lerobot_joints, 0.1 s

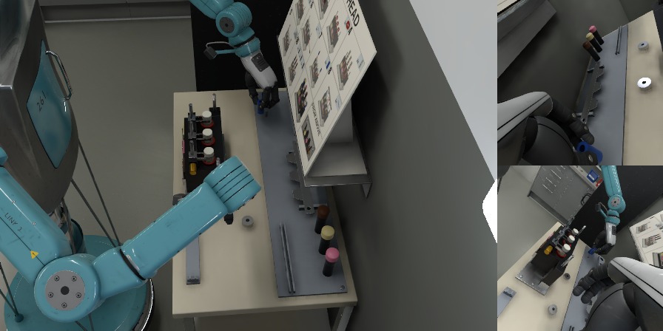R joints 54 45 -36 93 90 -86 -46, 485 -233 222, 0 0 -100, 19 98 0, 53, tips 15 13 124, 24 80 125, 6 81 125. L joints 87 34 -110 72 101 -28 -16, 589 164 103, 1 0 -100, -68 74 -1, 9, tips 16 -33 124, 24 -55 126, 6 -58 125. Torso joints 360. Base. Camera 447 -846 1075, 7 64 -77, 100 -9 2
{"right_j1.pos": 54.1, "right_j2.pos": 45.3, "right_j3.pos": -35.9, "right_j4.pos": 92.7, "right_j5.pos": 89.5, "right_j6.pos": -86.2, "right_j7.pos": -46.2, "right_grip.pos": 55, "right_thumb_x.pos": 14.7, "right_thumb_y.pos": 12.9, "right_thumb_z.pos": 124.2, "right_index_x.pos": 24.2, "right_index_y.pos": 80.4, "right_index_z.pos": 125.2, "right_middle_x.pos": 6.4, "right_middle_y.pos": 80.7, "right_middle_z.pos": 125.1, "left_j1.pos": 87.2, "left_j2.pos": 34.1, "left_j3.pos": -109.7, "left_j4.pos": 72.2, "left_j5.pos": 101.3, "left_j6.pos": -28.4, "left_j7.pos": -15.9, "left_grip.pos": 9, "left_thumb_x.pos": 15.6, "left_thumb_y.pos": -32.6, "left_thumb_z.pos": 124.0, "left_index_x.pos": 23.9, "left_index_y.pos": -55.0, "left_index_z.pos": 125.7, "left_middle_x.pos": 6.2, "left_middle_y.pos": -58.4, "left_middle_z.pos": 124.9, "t1.pos": 359.6, "forward.pos": 0.0, "left.pos": 0.0, "turn_left.pos": 0.0}

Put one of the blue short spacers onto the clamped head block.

{"right_j1.pos": 54.2, "right_j2.pos": 45.4, "right_j3.pos": -35.8, "right_j4.pos": 92.8, "right_j5.pos": 89.5, "right_j6.pos": -86.3, "right_j7.pos": -46.1, "right_grip.pos": 56, "right_thumb_x.pos": 14.8, "right_thumb_y.pos": 12.1, "right_thumb_z.pos": 124.2, "right_index_x.pos": 24.2, "right_index_y.pos": 80.9, "right_index_z.pos": 125.2, "right_middle_x.pos": 6.3, "right_middle_y.pos": 81.0, "right_middle_z.pos": 125.1, "left_j1.pos": 96.8, "left_j2.pos": 31.3, "left_j3.pos": -120.3, "left_j4.pos": 82.8, "left_j5.pos": 88.0, "left_j6.pos": -24.4, "left_j7.pos": 11.3, "left_grip.pos": 0, "left_thumb_x.pos": 17.1, "left_thumb_y.pos": -42.5, "left_thumb_z.pos": 121.1, "left_index_x.pos": 22.4, "left_index_y.pos": -49.0, "left_index_z.pos": 123.5, "left_middle_x.pos": 6.6, "left_middle_y.pos": -54.5, "left_middle_z.pos": 123.3, "t1.pos": 358.9, "forward.pos": 0.2, "left.pos": 0.0, "turn_left.pos": 0.0}
